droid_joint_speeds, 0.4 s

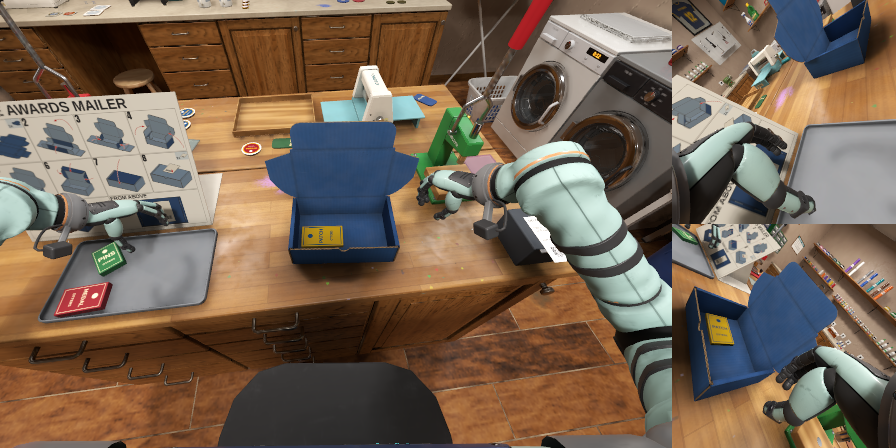R joints 28 48 -11 133 84 -101 50, 426 -186 152, 12 7 -99, 83 54 14, 26, tips 13 20 104, 18 59 105, 4 59 105. L joints 1 76 1 109 107 -66 2, 414 392 85, -1 -7 -100, -84 53 -2, 66, tips 13 0 104, 18 -78 105, 4 -79 105. Torso joints 292. Base. Head -1 49. Camera 108 0 532, 59 -1 -81, -1 -100 0

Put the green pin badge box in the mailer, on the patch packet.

[0.00, 0.00, 0.00, 0.00, 0.01, 0.00, 0.00, 0.67, 0.000, 0.000, 0.000, 0.000, 0.000, 0.000, 0.000, 0.000, 0.000, -0.05, -0.07, 0.24, -0.82, 0.79, -0.60, -1.31, 0.18, 0.000, 0.000, 0.000, 0.000, 0.000, 0.000, 0.000, 0.000, 0.000, -0.001, 0.000, 0.000, 0.000, 0.00, 0.00]
